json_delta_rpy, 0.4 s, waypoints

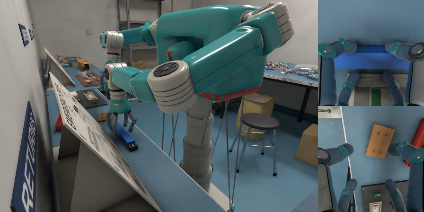R 337 -232 134, 16 3 -99, 71 -70 10, 69, tips 0 -41 123, 41 0 123, 0 41 123, -41 0 123. L 370 -31 33, 1 -1 -100, -73 68 -1, 58, tips 0 35 122, 35 0 122, 0 -36 123, -36 0 123. Base. Camera 562 598 373, -46 -81 -36, -87 50 -1

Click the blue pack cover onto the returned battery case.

{"right": {"position": {"x": -0.1, "y": 0.0, "z": 0.0}, "thumb": {"thumb_x": 0.0, "thumb_y": -0.1, "thumb_z": 0.0}, "index": {"index_x": 0.0, "index_y": 0.0, "index_z": -0.1}, "middle": {"middle_x": 0.0, "middle_y": 0.2, "middle_z": 0.0}, "ring": {"ring_x": 0.1, "ring_y": 0.0, "ring_z": -0.1}}, "left": {"position": {"x": -26.6, "y": 14.2, "z": 73.0}, "rotation": {"roll": -4.8, "pitch": -5.3, "yaw": -0.7}, "grip": 0.54, "thumb": {"thumb_x": 0.0, "thumb_y": 5.5, "thumb_z": 0.7}, "index": {"index_x": 6.0, "index_y": 0.0, "index_z": 1.0}, "middle": {"middle_x": 0.0, "middle_y": -5.0, "middle_z": -0.1}, "ring": {"ring_x": -5.5, "ring_y": 0.0, "ring_z": 1.0}}, "base": {"forward": -0.1, "left": 0.0, "turn_left": 0.0}}
